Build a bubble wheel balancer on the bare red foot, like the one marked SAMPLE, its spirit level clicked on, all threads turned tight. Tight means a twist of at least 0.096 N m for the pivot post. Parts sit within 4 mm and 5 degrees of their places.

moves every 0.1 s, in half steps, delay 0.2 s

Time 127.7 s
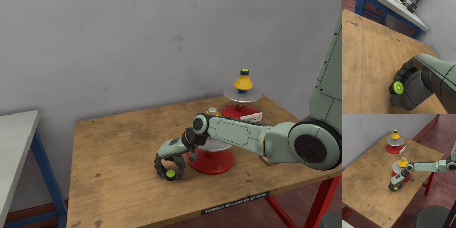C531 R492662417500600500407500538036t520527649i531582650m508583650r487548580e570572347

Rt501514497i499494499m500494498r500500498
Rt503529492i498488496m499488495r500500496
Rt504539486i498482494m499482492
R500498500i498482494r500500496
R500484502500504500500i498480494m500481493r500500497
R502468502500508500500r500500497
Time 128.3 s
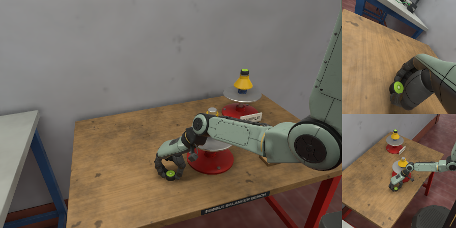C531 R492662417500600500407500538031t520531648i530580650m508581649r487548576e570572347

R504448503500512500500r500501497
R508432503500518500500
R517416509500522500500r500501497
R523404516500524500500
R533404522500526500500r500501497
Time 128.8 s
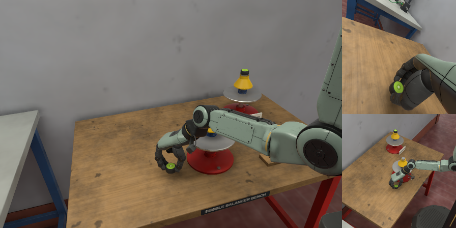C531 R493651418500600500411500546030t520531648i532580650m509581650r487549572e573572343

R540406527500526500500
R545410530498526498500
R551412533498526498500r500501499
R556416536500526498500
R560420539500526498500
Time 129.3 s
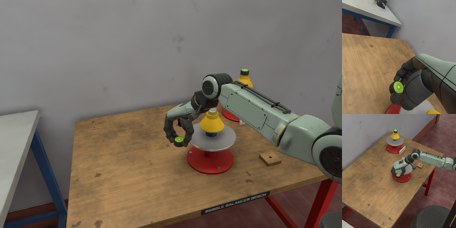C531 R502625424499600500425499566030t520531648i532580650m509581650r487551568e577572337

R564426542498526498500
R567434545498526498500
R567446545500526498500
R564460542500524498500
R553482536500522498500
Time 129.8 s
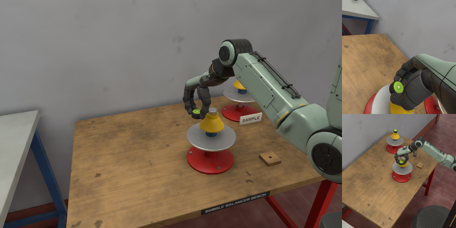C531 R519603435499600500444500583030t520531648i532580650m509581650r487551567e575572338

R540504527500520498500
R523518516500514498500
R511522506500508498500
R504514503
hold
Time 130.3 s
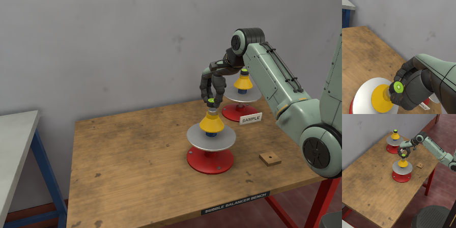C531 R531600443499600500461500592030t520531648i532580650m509581650r487551567e573572340

hold
R500506500
R498510498
R498512498
R498512498
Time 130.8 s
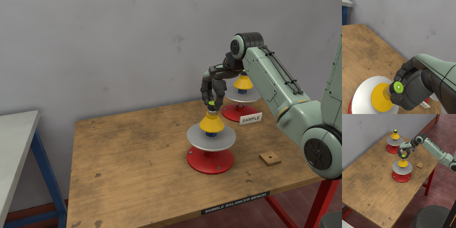C531 R532603443500600500462500593030t520531648i532580650m509581650r487551567e573572340

R500516500
R500516500
R500516500
R500518498
R500524498
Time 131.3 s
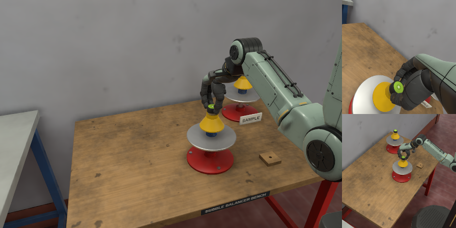C531 R531606443500600501462499593030t520531648i531580650m509581650r487551567e574572339

R500528500
R500528500
R502524498
R502516498
R500506500
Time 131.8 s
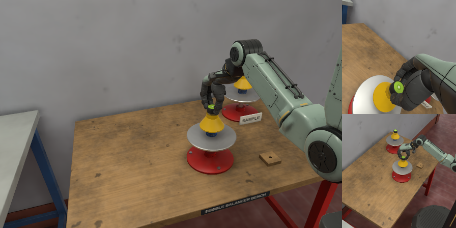C531 R531607443499600502462498593030t520530648i531579650m509580649r487551567e574572338

R500498500
R500492498
R500492498
hold
hold
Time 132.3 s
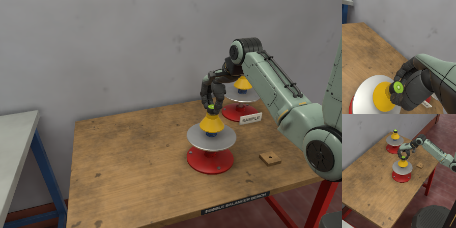C531 R531606443500600500462500593030t520530648i532580650m509581650r487551567e574572338

R500492500500502500500t502520495i498490498m499490497
Rt500499500i500499500m500499500
Ri500501500m500501500
hold
R500496498498498500500t500501499i500501499m500501499
R500496498t500500499
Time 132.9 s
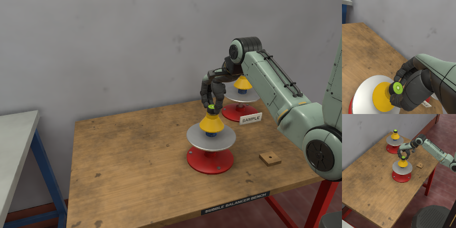C531 R531605443500600500463500593035t520528649i532581650m508582650r487551567e574572339

R502488500500502500500t500496500i500504500m500504500r500500501
R504478501500504500500t500493500i499509500m500508499r500498506
R513472504500508500500t500491501i499511500m500510500r500499506
R530472512500514500500t500491501i499510500m500510500r500499507
R551470521500518500500t500491500i500510500m500510500r500499506
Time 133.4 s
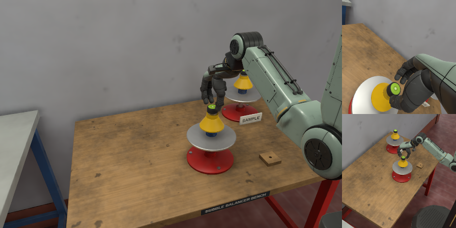C531 R532601443500600500464500593046t520523648i531589650m509589649r487550571e573572340

R566468528500518500500t500490500i500510500m500510500r500498505
R578466532500518500500t500489500i500510500m500511500r500499503
R583468533498518498500t500491500i500508500
R574472529498518498500r500500501
R561476525500516498500
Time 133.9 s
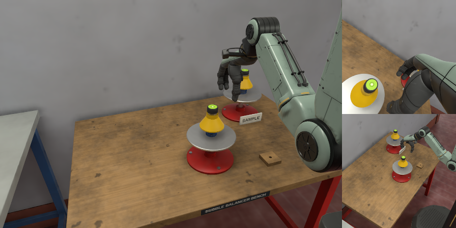C531 R549593450499600500480500598078t519507649i531605650m509606650r487548579e572572344

R542482518500510498500
R527488509500506498500
R513494504
hold
hold
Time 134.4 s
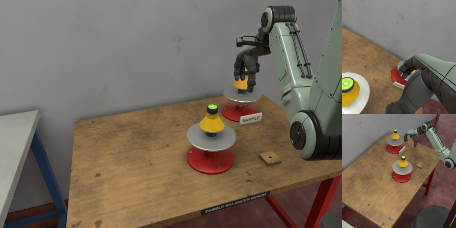C531 R561588455500600500491500600084t519504649i531608650m509608650r487548580e571572350

hold
hold
hold
hold
hold
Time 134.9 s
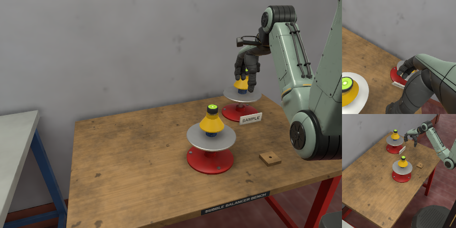C531 R562588455500600500491500600084t519504649i531608650m509608650r487548580e571572351

hold
hold
hold
hold
